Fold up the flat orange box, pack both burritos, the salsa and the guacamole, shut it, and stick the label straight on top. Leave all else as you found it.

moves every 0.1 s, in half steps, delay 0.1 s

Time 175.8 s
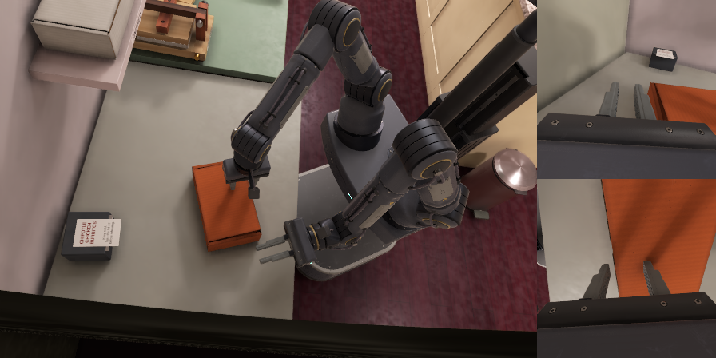C565 R519743353506600502404506474049e557651410 L529732303406514470469498595022e597648337

R502510501500500491500
hold
hold
R485476510502504501460 L467470507525500500518
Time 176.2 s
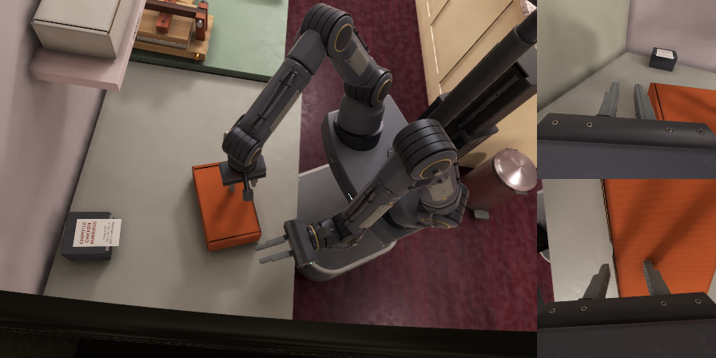C565 R519744353509600502404510474049e556652409 L529732303406514470469498595022e597648337

R467452518501508503460 L432442513548500499500
R445450529499514506460 L419428515557500499500
R431466538499518506500 L422436514558500498500
R421472544498522508464 L417454514561500497500
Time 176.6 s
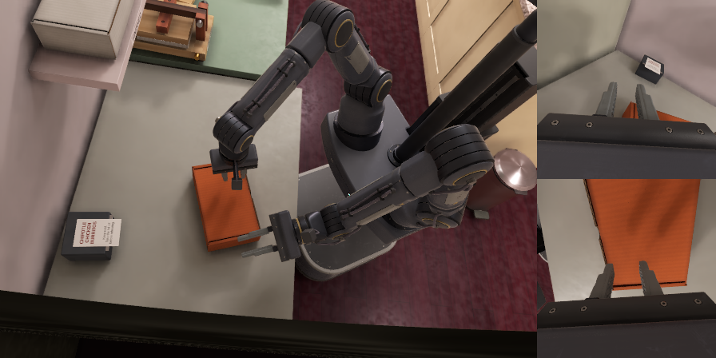C565 R508736359506600501402506484022e555652413 L513719306406526478469461587040e612640329

R422474542498522508500 L416480516561500497500
R420474543500522509500 L409508516563500498500
R422474542500520509500 L406534517565500497500
R421474544498520508500 L405550516568500496500
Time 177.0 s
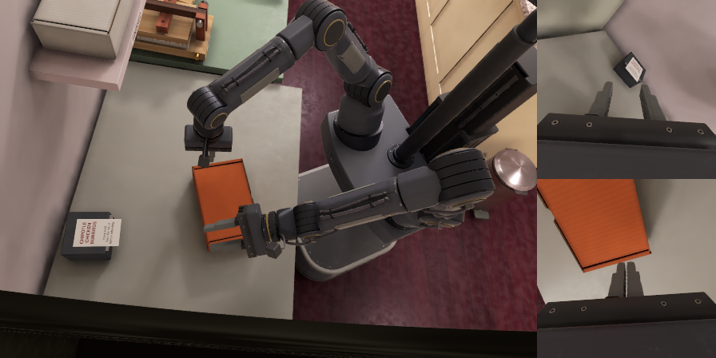C565 R491730368500600500400500500000e552654415 L493720309407535492467427560040e605647317

R430476541498518508500 L406550517567500498500
R457484524499512506500 L405552519569500499500
L406550517569500499500
R502498501 L408548514555500500500
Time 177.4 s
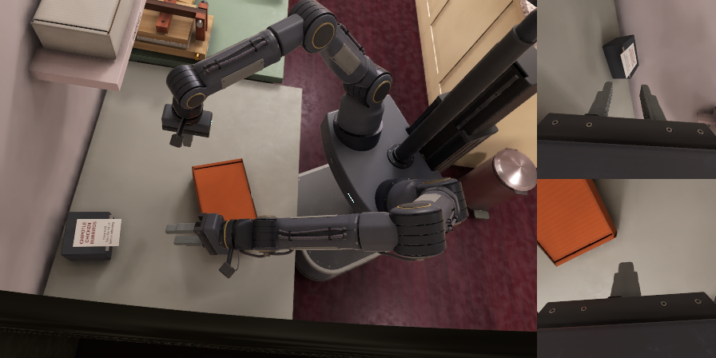C565 R481727374496600499400497509000e549657416 L474730313408537508465409522040e595662302

L407546511540500501500
L405548514522500501500
L414548512509500500500
L446534511
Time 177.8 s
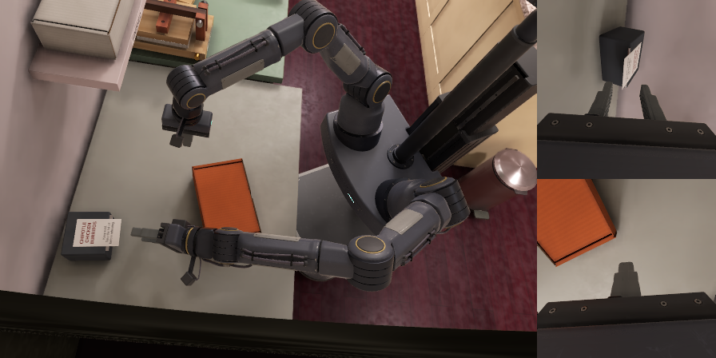C565 R481727374496600499400496509000e549657416 L451741315408535517465406498040e579696294

hold
hold
hold
hold
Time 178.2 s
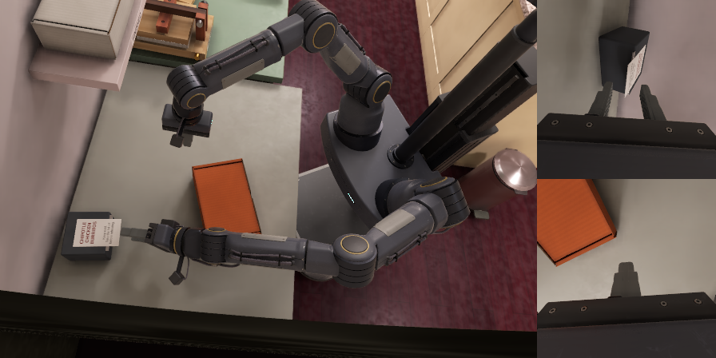C565 R481727374496600499400496509000e549657416 L449743315408534517465406498040e578700295

hold
hold
L501500503
hold
hold
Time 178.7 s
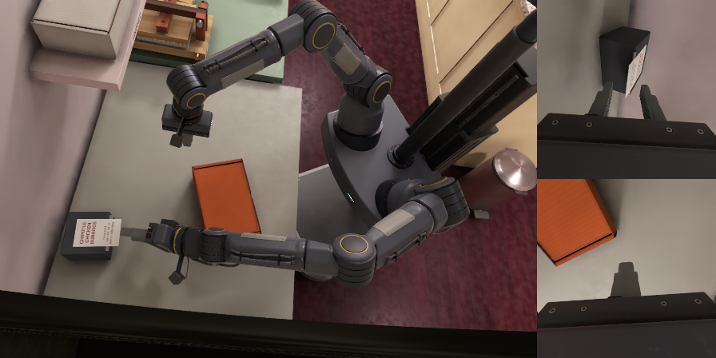C565 R481727374496600499400496509000e549657416 L449743316408534517465406498040e577700295

hold
L490496501
L475496504
L469498506
L474496506
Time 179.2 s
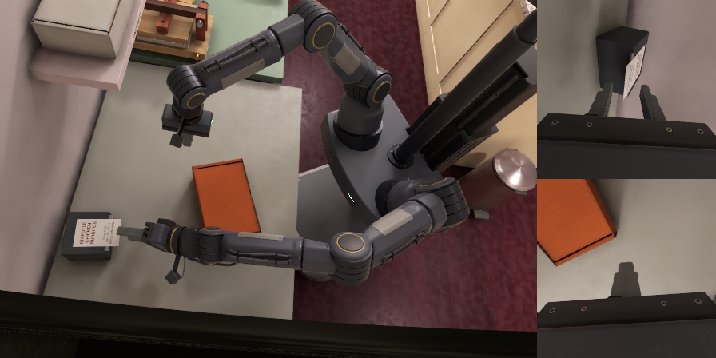C565 R481727374496600499400496509000e549657416 L445743316408534517465406498040e574705299

L485496503
L497498501
hold
L504498500500500500460
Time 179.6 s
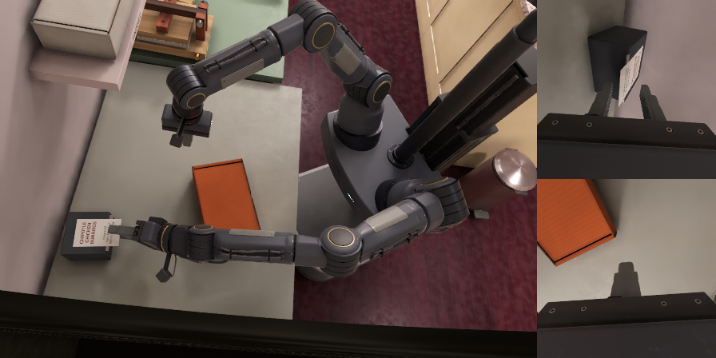C565 R481727374496600499400496509000e549657416 L442743317408534517465406498040e573707301

hold
hold
hold
hold
hold
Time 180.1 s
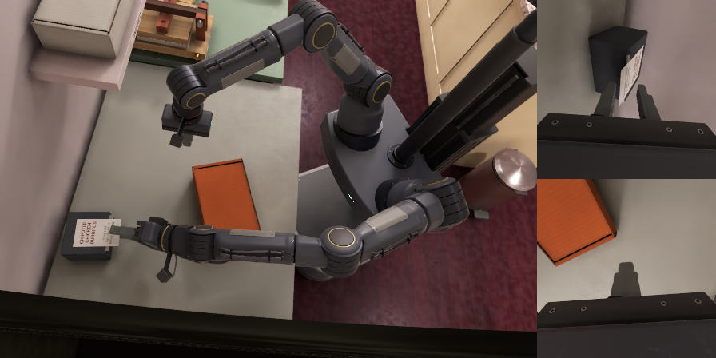C565 R481727374496600499400496509000e549657416 L442743317408534517465406498016e573707301

hold
hold
hold
hold
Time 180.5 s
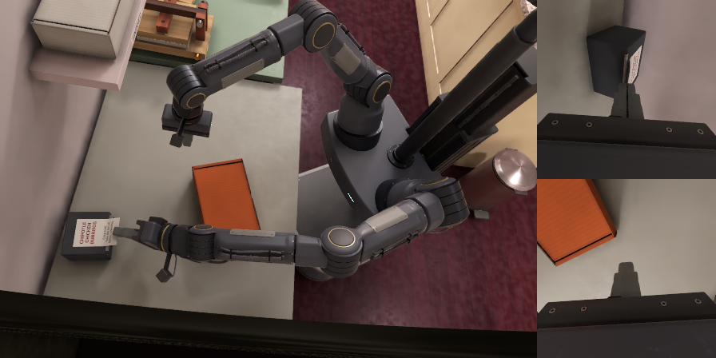C565 R481727374496600499400496509000e549657416 L442742317407534517466406498000e573707301

L502490501
L500476500
L497462501
L497458501
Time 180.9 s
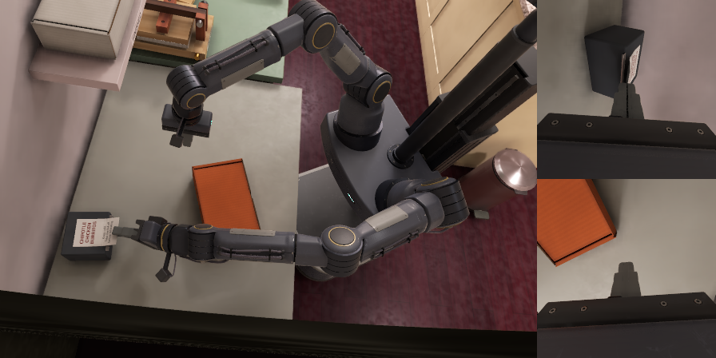C565 R481727374496600499400496509000e549657416 L441740317408534517465406498000e573706302

L500452500
L502446501
L503444499
L505444503
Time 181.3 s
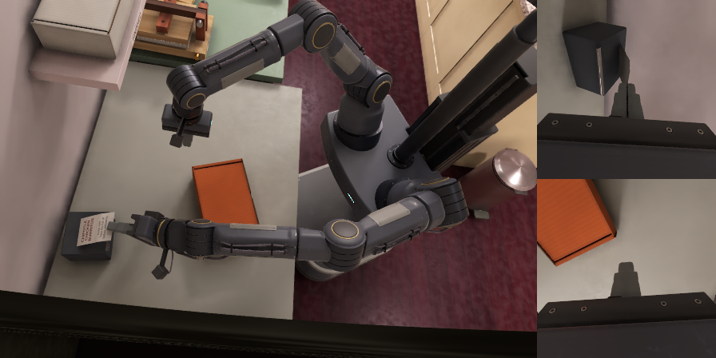C565 R481727374496600499400496509000e549657416 L440731317408534517465406498000e573701304

L529458514500498500500e519450486
L557476525500496500500
R503498499 L581490531500494500500
L592500537501494498500
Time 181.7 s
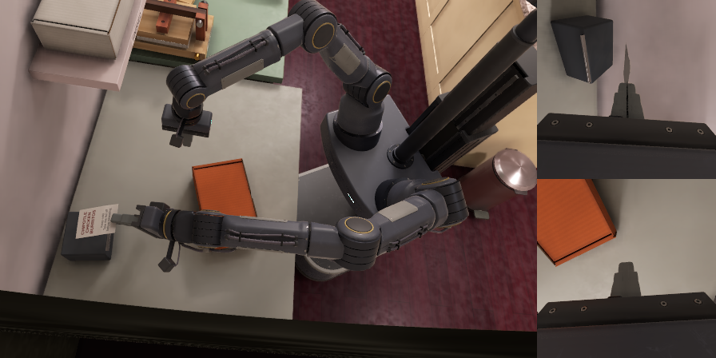C565 R481727374496600499400496509000e549657416 L448722320407534515465406497000e581680303

L597504535500492496500
L597504535500490496500
L596502537501490498500
L596502537501492498500
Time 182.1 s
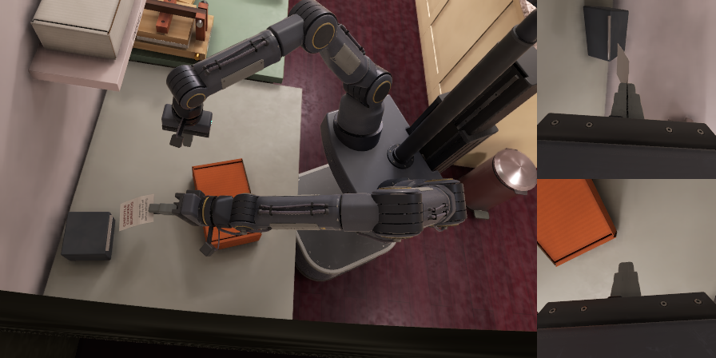C565 R481727374496600499400496509000e549657416 L469722328407536509464407495000e591657317

L596502537500492496500
L593502537499492497500
L597502539499492497500
L597502539499492497500
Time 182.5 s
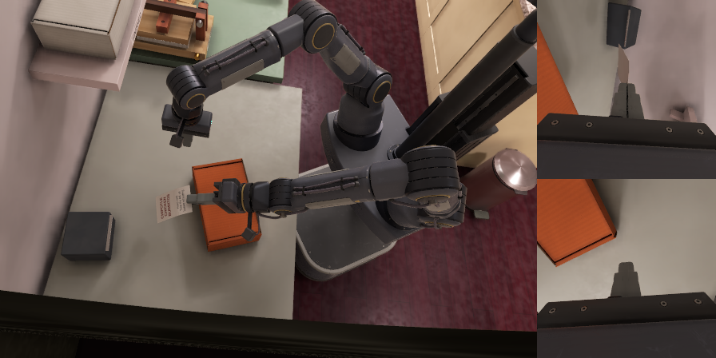C565 R481727374496600499400496509000e549657416 L488723334407537504463408492000e600648326

L596502541499492497500e551464553
L588504539499494497500e547472548
L555502525
hold
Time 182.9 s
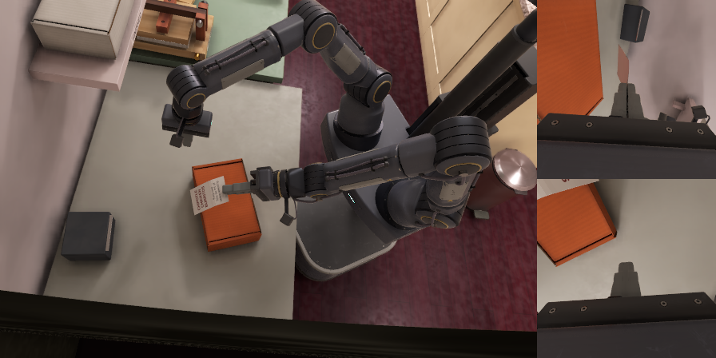C565 R481727374496600499400496509000e549657416 L510723342408539499462408489000e613639337

L501500503
hold
L501500503500500500500
hold
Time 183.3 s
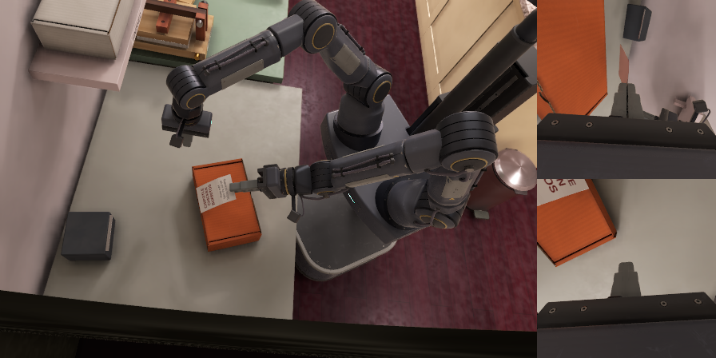C565 R481727374496600499400496509000e549657416 L510724343408539499461408490000e613639337

L504506502
L506522506
L512532507
L519530506
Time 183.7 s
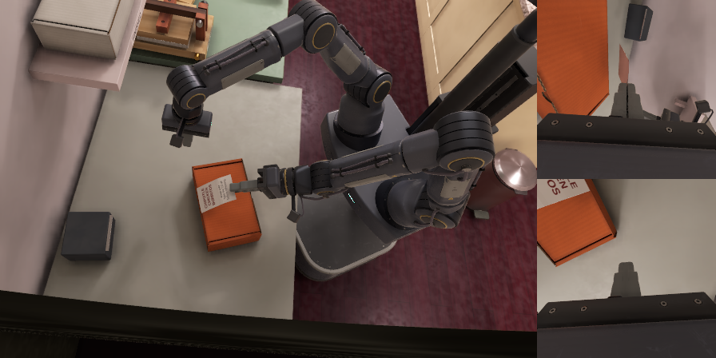C565 R481727374496600499400496509000e549657416 L511727343408539499461408490000e610641338

L524526506
L524526506
L521530507
L519532506
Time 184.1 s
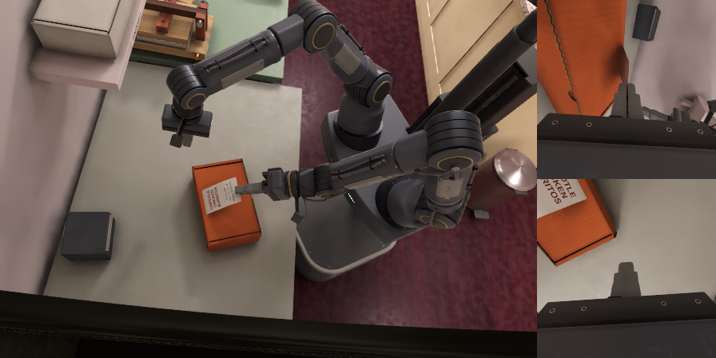C565 R481727374496600499400496509000e549657416 L515732344408539499462408489000e608642339

L514528503
L512526502
L508518502500500500514e484510512
hold
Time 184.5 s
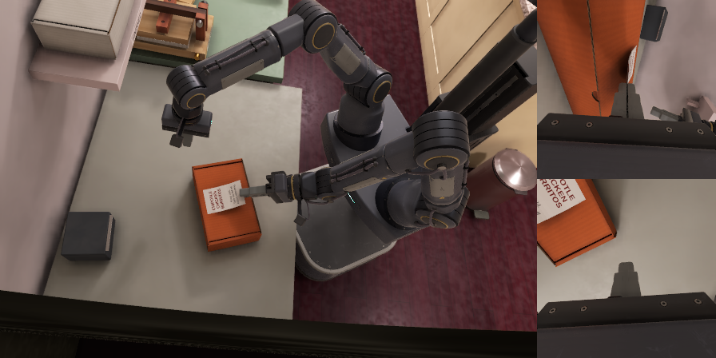C565 R481727374496600499400496509000e549657416 L518739345408539499461408489000e603644340

L502500501
hold
hold
hold
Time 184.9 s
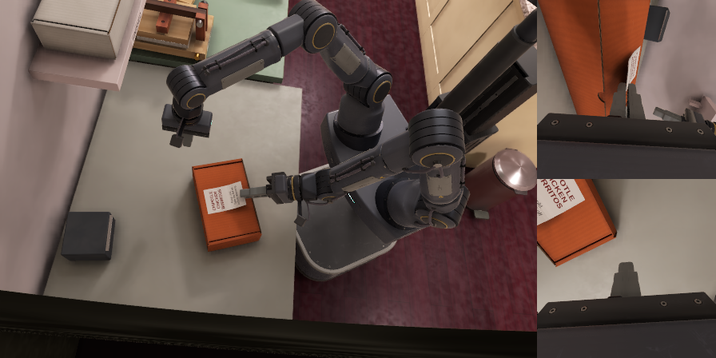C565 R481727374496600499400496509000e549657416 L518740346408539499461408490010e602645341

hold
hold
hold
hold
L501498498
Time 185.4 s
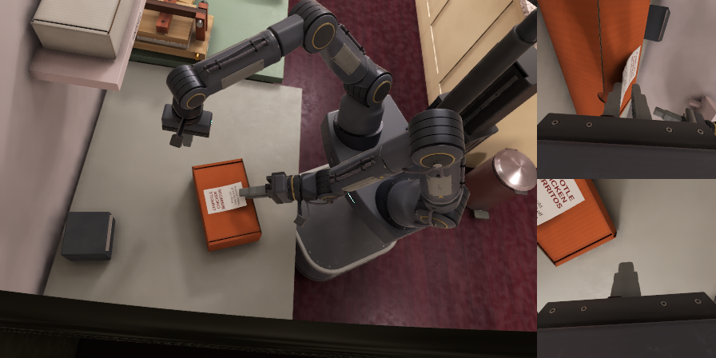C565 R481727374496600499400496509000e549657416 L518740346408539499461408490014e602645341

L502498496
hold
hold
hold
L524494506
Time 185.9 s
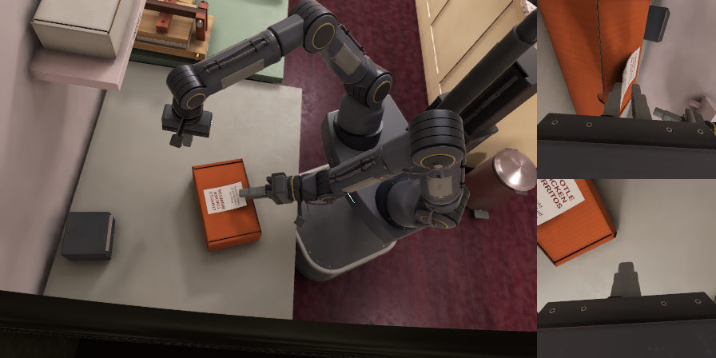C565 R481727374496600499400496509000e549657416 L518740345408539499461408490014e602645341

R506500494500498500500 L544490511
R522510464501490503500 L554490514
R537522432501482503500 L550494513
R544528415501478503500 L530514507
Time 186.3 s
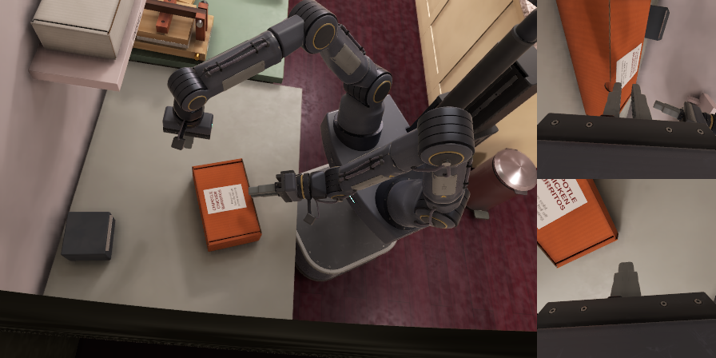C565 R484729369495600499400495504000e550657413 L527739348408539499461408490014e608642342

R544528415501478503500 L510534503
R545530413500476504500 L502544501e453530520
R546532416500476504500 L500542500
R536540426500476504500 L496530498
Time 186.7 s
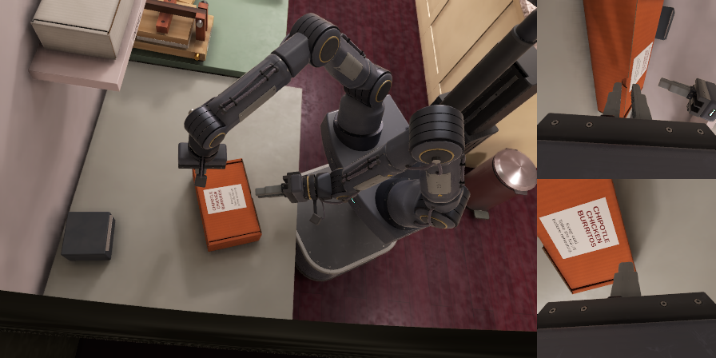C565 R493736350493600498401493486000e551659404 L529746348408539499461408490014e599647345

R525550438501478503500 L490520497
R512542466501488503500 L492508498
R506526489499496502500
R505510503
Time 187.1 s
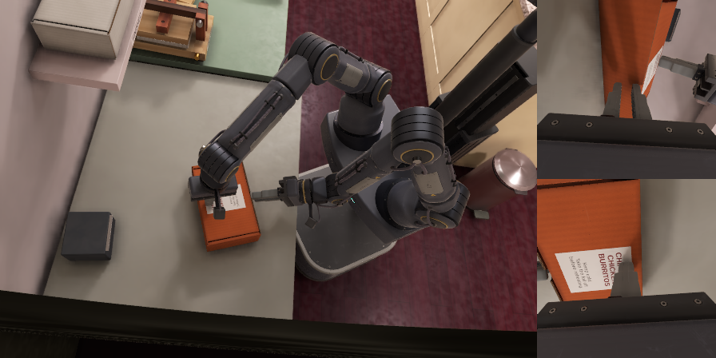C565 R497744339491600498404491474000e551663398 L528750348408539499461408490014e596650345

R511510504
R529512509
R549512515
R561514517
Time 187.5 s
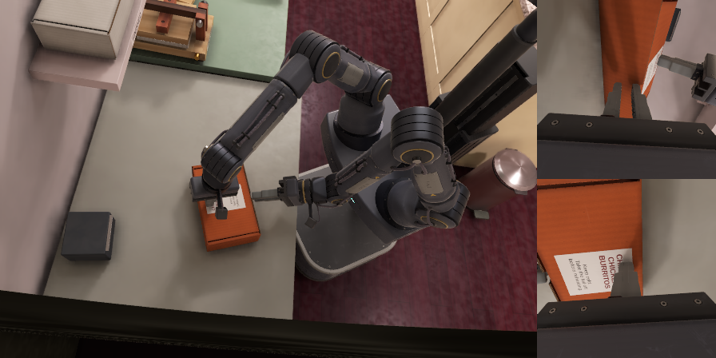C565 R499744340490599497404489474000e553659400 L528750348408539499461408490014e596650345

R561514517
R561514517
R563514518
R561514517
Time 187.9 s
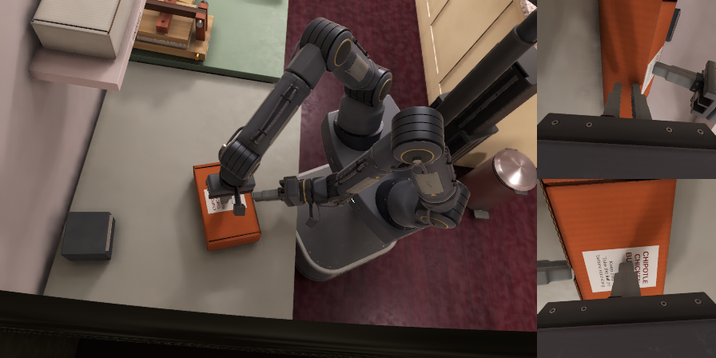C565 R509745343489599497404489474000e557653403 L528750348408539499461408490014e596650345

R559514517
R543512512
R527510508
hold
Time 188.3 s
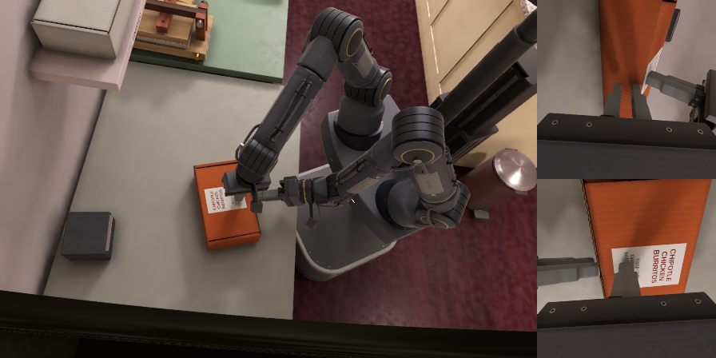C565 R517745345489599497404489474000e560650405 L528750348408539499461408490014e596650345

L497500501
hold
hold
R509482505 L517494507
R508456511502500496540 L537486504500500500540
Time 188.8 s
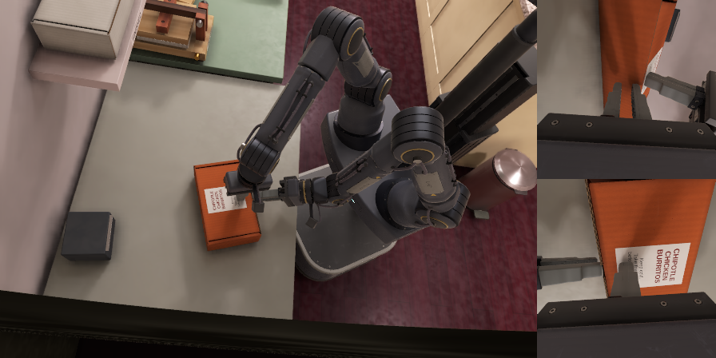C565 R518745345490599497404490474000e561650406 L528749348408539499462408490014e597649345

R498446542501500498540 L542472468500500500540
R491458579501500498540 L535464428500500500540e545466434
R486464597500500500540 L531460405500500500540e557466417
R487464598500500500540 L530460403500500500536e569468412
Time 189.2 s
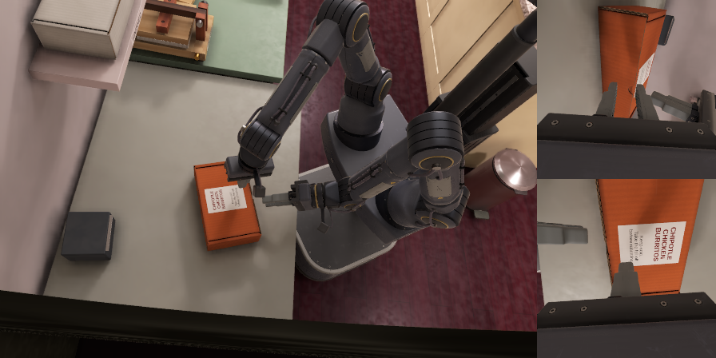C565 R517735357492600498404491474006e564644419 L536743338408539499461408490041e607643333

R488464596500500500540 L531460405e577472417
R486464600500500500540 L530458403e588476423
R487466598500500500528 L531458405e593482435
R489468592 L528462411
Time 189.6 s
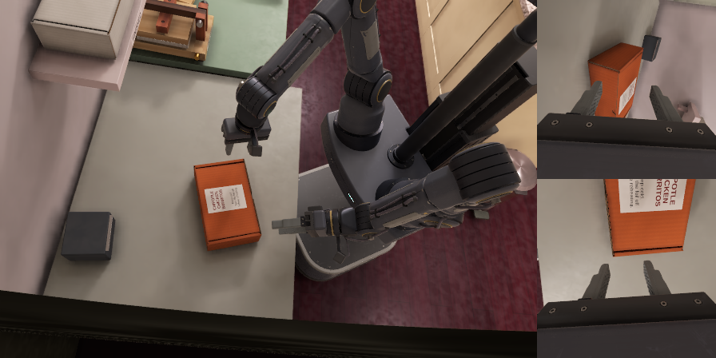C565 R514727378491600497404491474064e571640434 L543735317408539499462408489070e625637317

R493480558 L518476446
L506492481
R500500500 L500500500
hold
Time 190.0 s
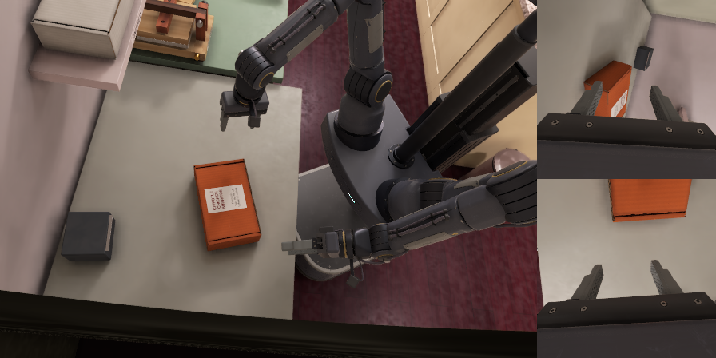C565 R513724388492600497404491474070e573639438 L546731307408539498461408489070e632637313

hold
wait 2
L501498503
hold
hold
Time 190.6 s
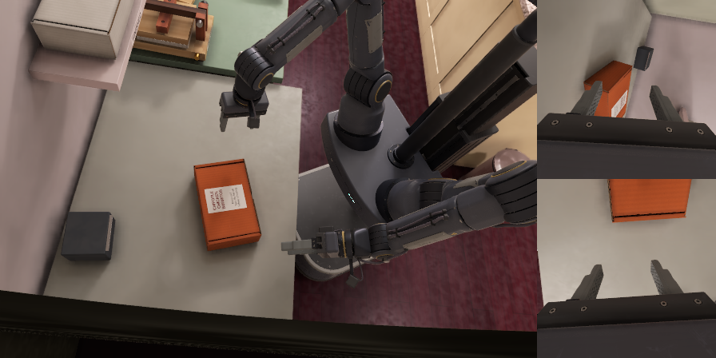C565 R513724387491600498404491474070e573639438 L545731307408539498461408489070e632637313

hold
hold
hold
hold
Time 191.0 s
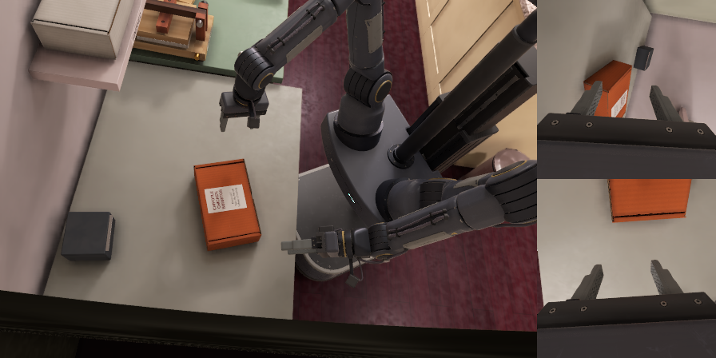C565 R513724387491600498404491474070e573639438 L545731307408539498461408489070e632637313

hold
hold
hold
hold
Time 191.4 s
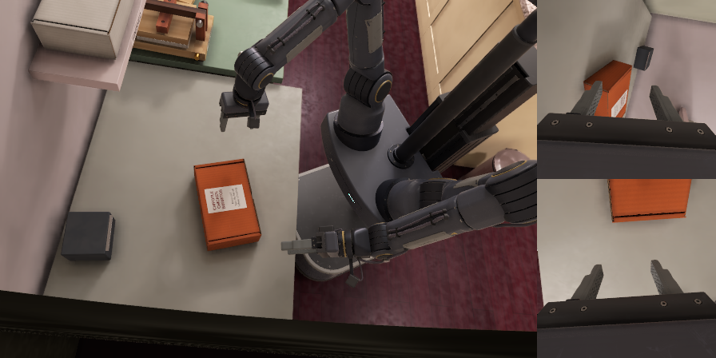C565 R513724387491600498404491474070e573639438 L545731307408539498461408489070e632637313

done
